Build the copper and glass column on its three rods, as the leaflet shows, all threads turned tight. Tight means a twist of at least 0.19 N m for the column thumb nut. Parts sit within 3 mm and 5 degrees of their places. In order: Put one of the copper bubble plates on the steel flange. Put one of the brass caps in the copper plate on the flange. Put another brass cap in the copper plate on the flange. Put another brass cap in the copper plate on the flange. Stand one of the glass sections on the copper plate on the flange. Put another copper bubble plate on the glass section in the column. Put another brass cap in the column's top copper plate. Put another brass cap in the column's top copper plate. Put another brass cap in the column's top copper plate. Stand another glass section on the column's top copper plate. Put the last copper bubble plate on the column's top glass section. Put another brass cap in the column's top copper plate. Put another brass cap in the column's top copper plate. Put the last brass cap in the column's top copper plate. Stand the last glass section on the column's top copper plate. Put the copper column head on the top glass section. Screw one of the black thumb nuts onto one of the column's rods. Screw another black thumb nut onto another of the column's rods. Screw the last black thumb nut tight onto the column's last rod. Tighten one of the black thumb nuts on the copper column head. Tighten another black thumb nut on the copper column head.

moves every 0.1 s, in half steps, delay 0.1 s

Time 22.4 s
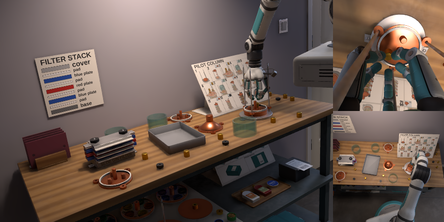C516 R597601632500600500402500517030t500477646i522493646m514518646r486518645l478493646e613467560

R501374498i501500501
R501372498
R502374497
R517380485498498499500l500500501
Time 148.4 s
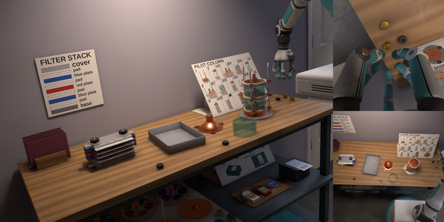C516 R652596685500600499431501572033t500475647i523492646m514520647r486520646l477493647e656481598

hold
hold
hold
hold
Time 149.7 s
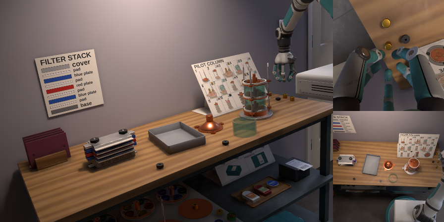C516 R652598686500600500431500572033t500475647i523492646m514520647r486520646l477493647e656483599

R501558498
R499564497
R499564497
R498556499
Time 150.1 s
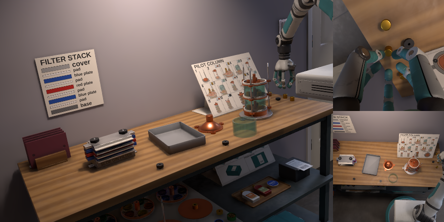C516 R652610686500600499431500572033t500475647i523492646m514520647r486520646l477493647e656489602

R500544500
R499532497
R500516496
hold
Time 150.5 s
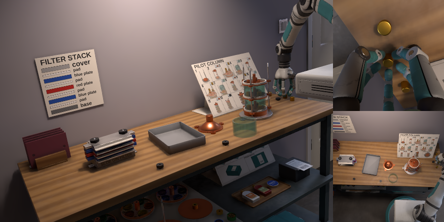C516 R652620686500600499431500572033t500475647i523492646m514520647r486520646l477493647e656496605

hold
Rt500503500i499501501m499498500r500499501l502501500
Rt500506500i496502501m497495500r502496501l505502500
R501498498500502500500t500506500i495502500r503496500l505502500
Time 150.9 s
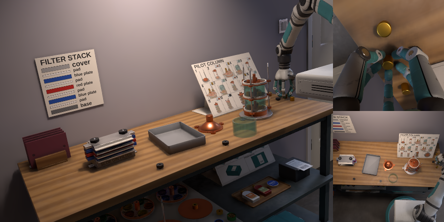C516 R652621686500600500431500572031t500477647i523493647m514519647r486519647l478493647e656496605

Rt500505499i493502499m496495499r504495499l506502499
Rt500504498i493502497m496495497r504495497l506502497
Rt500509495i487504493m492489493r508489493l513504493
Rt500512494i484505491m490486491r510486491l516505491
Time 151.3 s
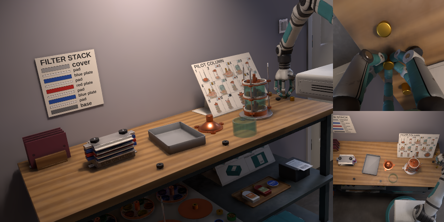C516 R652621686500600500432500573019t500483646i516495646m510514646r489515646l483495646e656496605

R499492497500502500500t500512494i484505491m490486491r510486491l516505491
R499472497500500500500t500513493i483505490m489486490r511486490l517506490
R496446495t500512493i484505490
R486420481m490486490r510486490
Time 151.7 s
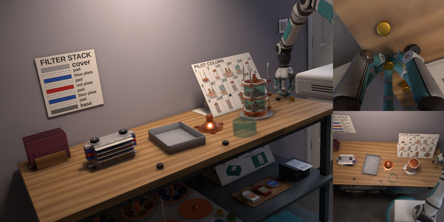C516 R652617686500600500432500573016t500484646i515495645m510513646r490513646l484495645e656494605

R472404465500502500500i485505491r510487491l516505491
R457402446500504500500
R446406432500506500500
R442410427500506500500
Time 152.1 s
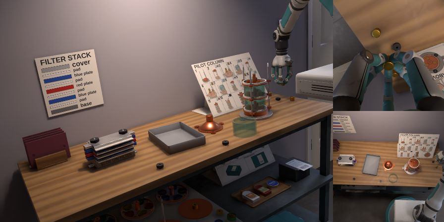C516 R645598677500600500433500574016t500484646i515495645m510513646r490513646l484495646e654479596

R441410426500506500500
R439410425497506501500
R439410425497508501500
R441410426497508501500
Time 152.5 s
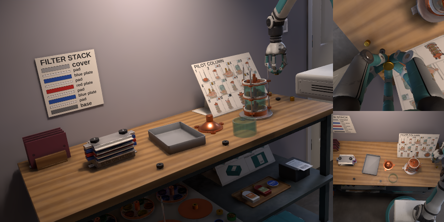C516 R632579661500600500437500578016t500484646i515495645m510513646r490513646l484495646e649462580

R441412426499506502500
R439416422500506500500t500511494i485504491m491487491l515506491
R435424417498508499500
R428438413497508501500
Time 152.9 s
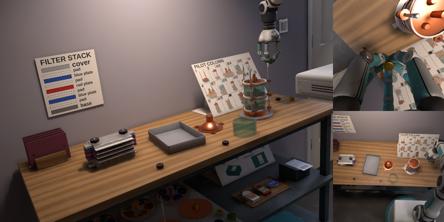C516 R619561645500600501441500581016t500484646i515495645m510513646r490514646l484495646e648451562

R424456408499508502500
R427472407499508502500
R434488414497508501500
R453508441497506501500
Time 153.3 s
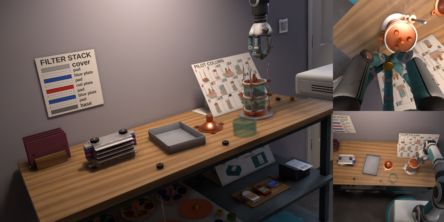C516 R603552626500600501446500584016t500484646i515495645m510513646r490514646l484495646e648445547

R473522468
R492518487
hold
hold
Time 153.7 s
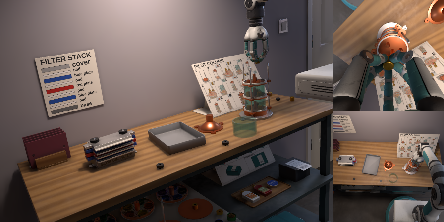C516 R597556619500600500448500585016t500484646i515495645m510513646r490514646l484495646e646445544

hold
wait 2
R504498500
hold
hold
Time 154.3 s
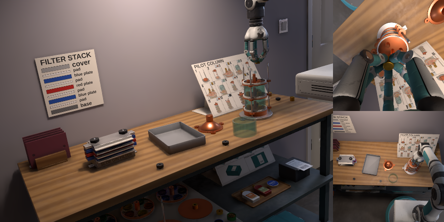C516 R597556619500600500448500585016t500484646i515495645m510513646r490514646l484495646e646445545

hold
R504520498
R504542498
R504558498
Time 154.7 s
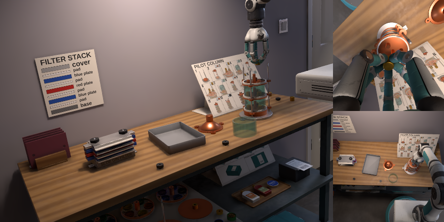C516 R598559619500600499448501585016t500484646i515495645m510513646r490514646l484495646e646445545

R503564499
R504560498
R504548498
R503536499
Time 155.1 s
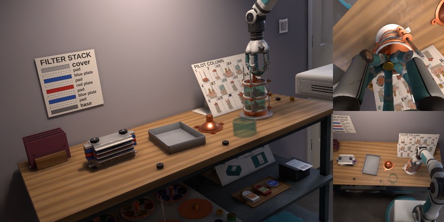C516 R598572619500600499448501585016t500484646i515495645m510513646r490514646l484495646e642447551

R503528499
R504524498
R503522499
R503512499i486504492r509487491
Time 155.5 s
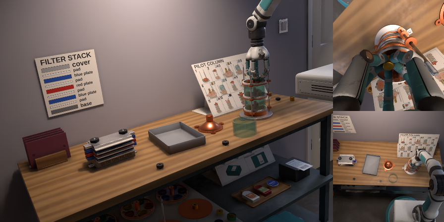C516 R598578619500600499448501585016t500484646i515495645m510513646r490514646l484495646e640449555

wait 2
Rt500509495i489503494m493490493r507490493l512504493
Rt500503499i496501498m497496498r503496498l504501498
Rt500499500i501500500m500501500r500501500l499500500
hold
R501500498t500499500m501500500r500501500
R501498498i501500500m501500500r499500500l499500500
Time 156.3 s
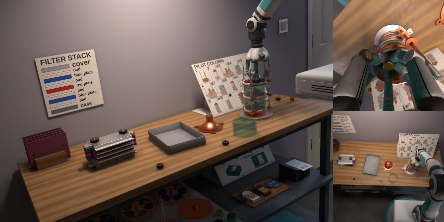C516 R598579619500600500448500585020t500482646i517495646m511515646r489515646l483495646e639449555

R504492498t500497500i503499500m502502500r498502500l497499500
R504482498t500496499i504498499m502503499r497503499l496499499
R503464499i503499500r498502500l497499500
R502442501t500498500m501502500r499501500
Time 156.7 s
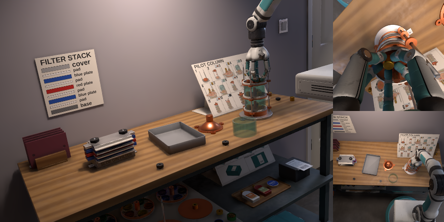C516 R598578619500600500448500585024t500480646i519494645m512516646r488517646l480494646e640449554

R503414502t500498501i502500501m501502501r500501501l499499501
R510396511r500501501
R525408542501498503500i502499501l499499501
R544438576501494506500
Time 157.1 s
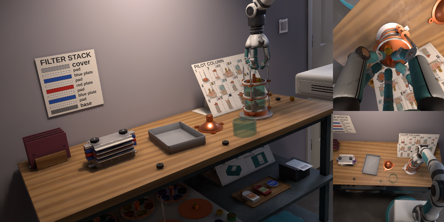C516 R598561620500600500448500585029t500477646i521493646m513518646r487518646l478493646e645445547

R556476601502492508500r500501500
R560504610502492508500
R560526610502494508500
R559540607503494507500
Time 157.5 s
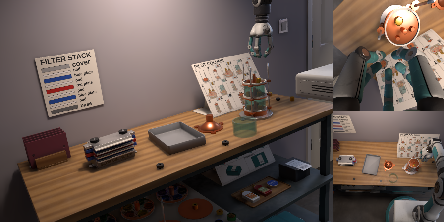C516 R608554640494600500444496582030t500477646i522493647m514518646r487519647l478493647e647448555

R558552602505492508500
R554560597505492508500
R552564596505494508500
R552568596505494508500
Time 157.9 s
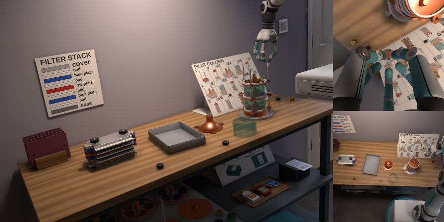C516 R620565662489599501439492579030t500477646i522493647m514518646r486519647l478493647e648457573

R552568596503494507500
R552568593504494505500
R551568595506494506500
R549566594505494508500
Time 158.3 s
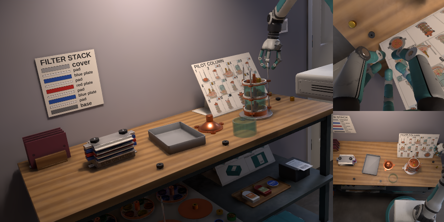C516 R631579683484599502436488576030t500477646i522493647m514518646r486519647l478493647e652473591

R548564588505494508500
R543560578506494506500
R528552552
R513542525
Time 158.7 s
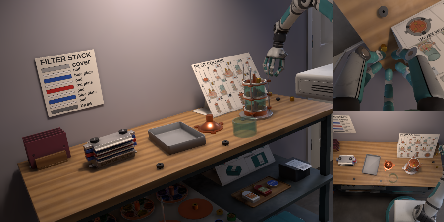C516 R641593703478598503433483573030t500477646i522493647m514518646r486519647l478493647e658496605

R503522507502500501500
R500506500
hold
hold
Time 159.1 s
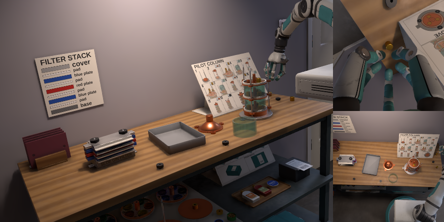C516 R643599706477597504433482572030t500477646i522493647m513518646r486519647l478493647e659503608

hold
hold
R496496495
hold
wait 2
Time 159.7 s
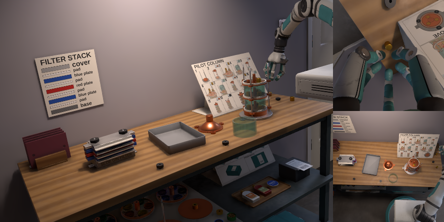C516 R642599706477597504433482572030t500477646i522493647m513518646r486519647l478493647e658503608

R494520498
R488544500
R484564502
R483570501
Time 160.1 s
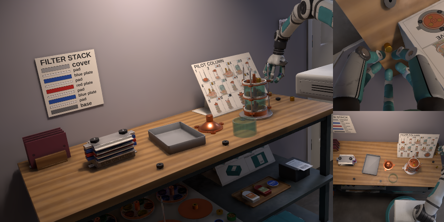C516 R641604706478597504433482572030t500477646i522493647m513518646r486519647l478493647e658506609

R484562499
R488546500
R493534500
R494526498
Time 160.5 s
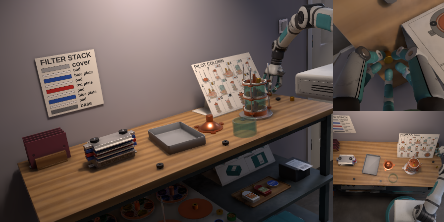C516 R638617707478597504433482572030t500477646i522493647m513518646r486519647l478493647e656516611

R497514498
hold
hold
hold
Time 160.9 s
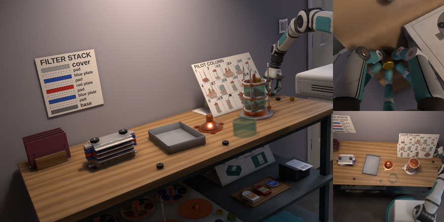C516 R637621707477597504433482572030t500477646i522493647m513518646r486519647l478493647e656519611

hold
Rt500503500i497501500m499498501r502497500l504501500
Rt500504500i495502500m498497501r503496500l505502500
Rt500504500m497496500r503496500l506502500
Rt500504501i495502500m497496500r502496500
Rt500507496i489503494m493491494r506491494l511504494
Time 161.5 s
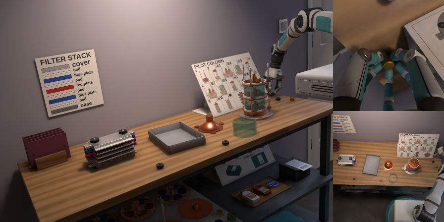C516 R637621707478597504433482572023t500480646i519494647m512516647r489516647l482494647e656519611

R499498497500498500500t500515491i478507486m486481486r513481486l523507485
Rt500518488i475508482m484478482r515479483l526508481
R499494497t500515491i479508486m486482486r513482486l523507484
R502474497i479508485l523507484
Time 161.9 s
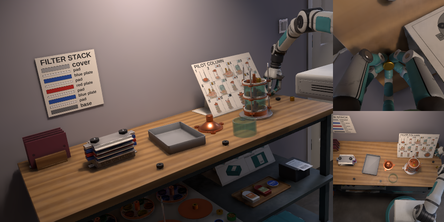C516 R637621707477597504433482572016t500483645i515494645m510512645r491513645l484495646e656519611

R502452497t500515491m486482485l524506484
R501430498i478509485
R498416496
R494406487503496499500
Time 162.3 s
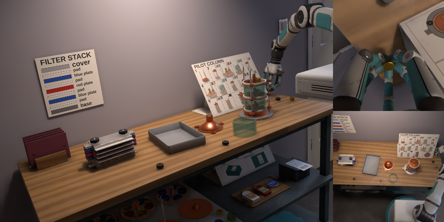C516 R637613707477597504433482572016t500483645i515494645m510512645r491513645l484495646e656513610

R487410472503494499500
R473434447503488499500
R458464421503482499500
R450484404503478499500
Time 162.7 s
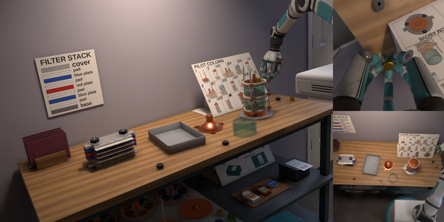C516 R634595701478597505429480568016t500483645i515494645m510512645r491513645l484495646e655494605

R449492398506478499500
R452496402506478499500
R456498410503480499500t500516490m485483485r512481486
R467500429501484498500
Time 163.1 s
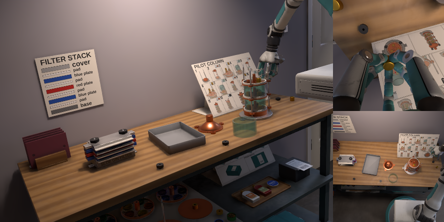C516 R623593681478597505419478555016t500483645i515494645m510512645r491513645l484495646e650476593

R477498451500488500500
R489498474500494500500m485482485r513481485l525506483
hold
hold
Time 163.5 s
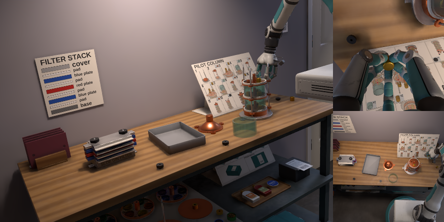C516 R618593670478597504414478547016t500484645i515495645m509513645r491513645l484495646e648470588

hold
hold
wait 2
R503498499
hold
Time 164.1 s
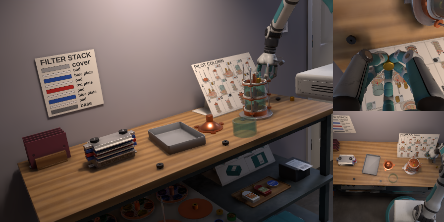C516 R618593670478597504414479547016t500484645i515495645m509513645r491513645l485495646e648470588

hold
hold
R501494498
R501484498e499486502
R501466498e499468502
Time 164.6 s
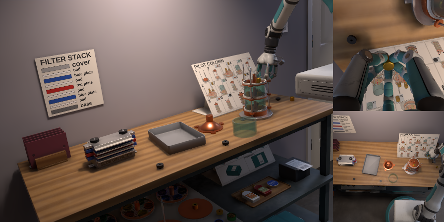C516 R618593670478597504414479547016t500484645i515495645m509513645r491513645l485495646e648470588

R501452498e500458500
R501450498e501456498
R501452498e500458500
R501462498e500462504
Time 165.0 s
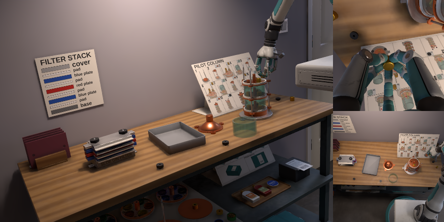C516 R618583670478597504414479547016t500484645i515495645m509513645r491513645l485495646e648462587

R501478498e498476506
hold
hold
R501498498
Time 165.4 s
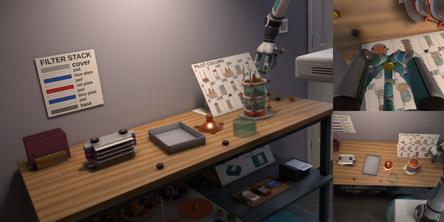C516 R618580670478597504414479547016t500483645i515495645m509513645r491513645l485495646e648456588

hold
hold
R494486484501496498500
R482472465500492496500
R468454439501486491500
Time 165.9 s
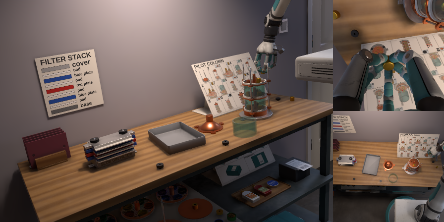C516 R617578668479598504413479545016t500483645i515495645m509513645r491513645l485495646e647455587

R455440418500482488500
R448430407500478486500
R447428401498478484500t500517489i478509484m486482485l526505482
R448430404498478484500
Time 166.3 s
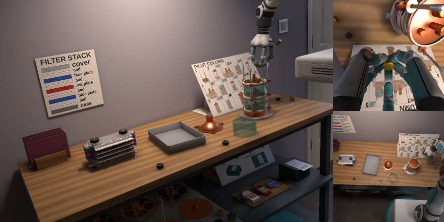C516 R607565650487599502406487533016t500484645i515495645m509513645r491513645l485495646e644444574

R451434411497478486500
R464458431495482490500
R477488454497490493500i477509484m485481484l527506481
R490504479498496496500
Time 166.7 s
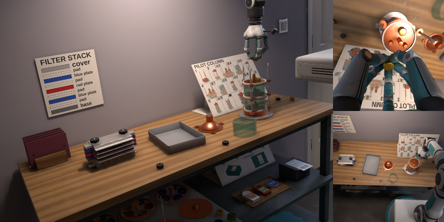C516 R598555633496600500402497520016t500484645i515495645m509513645r491513645l485495646e641437559

R498502492498498499500
hold
hold
hold
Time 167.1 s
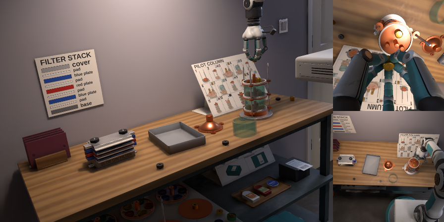C516 R597555632498600499402498518016t500484645i515495645m509513645r491513645l485495646e640436558

hold
hold
R504500500
hold
R503498499
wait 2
R503518499
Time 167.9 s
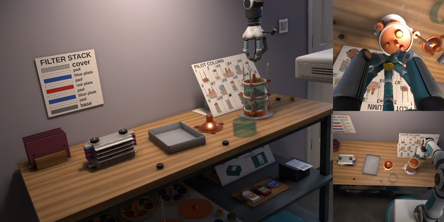C516 R597556632498600499402498518016t500484645i515495645m509513645r491513645l485495646e640436558

R503542499
R503560499
R503564499
R503558499
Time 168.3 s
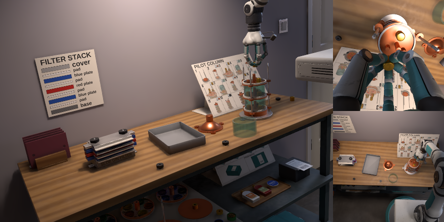C516 R597564632498600499402498518016t500484645i515495645m509513645r491513645l485495646e638439562

R502548497
R502536497
R503528499
R503524499t499518489i477508484m486481485r514481485l526507481
